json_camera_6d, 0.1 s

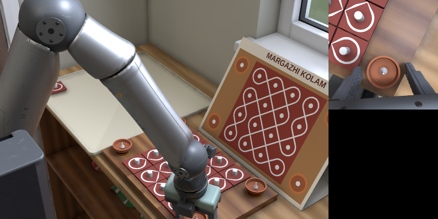R 71 242 1077, 12 67 73, 91 23 -35, 69. Camera 851, 0 -83 -56
{"arm": {"position": [0.071, 0.242, 1.077], "rotation": [0.406, -0.706, 0.581, 0.907, 0.231, -0.353], "gripper": 0.069}}

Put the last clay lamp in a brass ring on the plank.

{"arm": {"position": [0.070, 0.238, 1.074], "rotation": [0.406, -0.706, 0.580, 0.907, 0.231, -0.354], "gripper": 0.069}}
